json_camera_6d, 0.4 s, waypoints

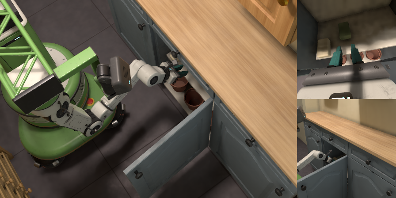R 160 -134 1925, 71 -15 69, 54 75 -39, 29. Camera 1793, -10 -40 -91
{"arm": {"position": [0.160, -0.134, 1.925], "rotation": [0.458, -0.646, -0.611, 0.540, 0.748, -0.386], "gripper": 0.029}}

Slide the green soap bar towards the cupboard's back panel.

{"arm": {"position": [0.205, -0.141, 1.977], "rotation": [0.452, -0.656, -0.604, 0.558, 0.737, -0.383], "gripper": 0.024}}
